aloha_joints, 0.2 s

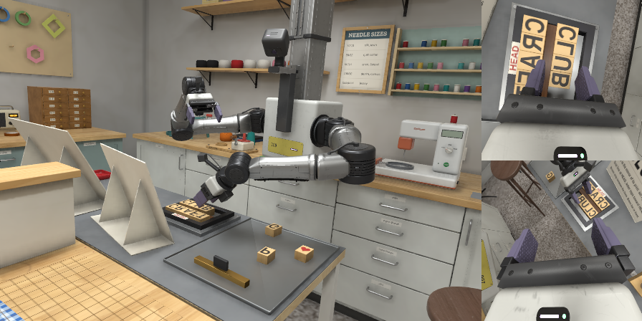R joints 77 32 -48 113 -83 76 2, 471 -36 307, 11 77 -63, 98 -20 -8, 94. L joints 82 48 -92 99 -74 43 -33, 572 144 68, 21 -67 -71, -96 -30 0, 53. Torso joints 274. Base. Camera 1122 1004 409, -61 -77 -20, -79 61 6
[1.434, 0.840, -1.607, 1.726, -1.285, 0.744, -0.570, 0.56, 1.348, 0.566, -0.831, 1.970, -1.448, 1.324, 0.041, 1.00, 0.274, 0.000, 0.000, 0.000]

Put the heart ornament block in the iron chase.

[1.549, 0.879, -1.697, 1.801, -1.411, 0.730, -0.302, 0.56, 1.358, 0.562, -0.828, 1.964, -1.441, 1.331, 0.044, 1.00, 0.269, 0.000, 0.000, 0.000]
